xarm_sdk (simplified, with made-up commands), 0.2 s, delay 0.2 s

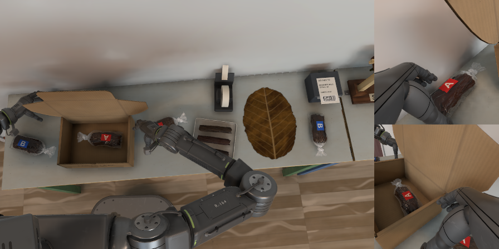R 383 -132 126, -25 40 -88, 89 46 -5, 81, tips 13 -10 103, 17 88 105, 3 88 105, -11 88 103, -24 87 86. L 535 263 47, 14 -50 -86, -87 35 -34, 81, tips 13 11 103, 18 -85 105, 3 -90 105, -11 -90 102, -24 -88 86. Base. Camera 131 -302 1231, 26 1 -96, -2 -100 -1
right.set_servo_cartesian([382.7, -131.8, 125.8, -176.7, -28.1, 115.6])
right.set_gripper_position(850)
right.move_thumb(12.5, -10.0, 103.3)
right.move_index(17.5, 87.8, 104.7)
right.move_middle(3.3, 88.5, 105.0)
right.move_ring(-10.9, 88.5, 102.6)
right.move_little(-23.6, 87.3, 86.1)
left.set_servo_cartesian([535.5, 263.0, 46.8, -158.2, -22.7, -120.7])
left.set_gripper_position(850)
left.move_thumb(12.6, 10.7, 103.2)
left.move_index(17.6, -85.4, 105.4)
left.move_middle(3.3, -89.5, 105.2)
left.move_ring(-10.5, -90.2, 102.4)
left.move_little(-23.6, -87.9, 85.7)
base.move(0.0, 0.0, 0.0)

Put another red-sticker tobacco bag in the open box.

right.set_servo_cartesian([430.9, -191.0, 68.7, -182.1, -29.1, 121.0])
right.move_thumb(12.5, -10.8, 103.0)
right.move_index(17.5, 89.0, 104.2)
right.move_middle(3.3, 88.4, 105.1)
right.move_ring(-10.9, 88.6, 102.6)
right.move_little(-23.4, 87.2, 86.1)
left.set_servo_cartesian([539.3, 254.7, 42.9, -160.3, -25.2, -115.5])
left.move_thumb(12.6, 10.3, 103.3)
left.move_index(17.8, -89.0, 104.3)
left.move_middle(3.4, -89.5, 105.3)
left.move_ring(-10.5, -90.4, 102.4)
base.move(0.1, 0.0, 0.0)
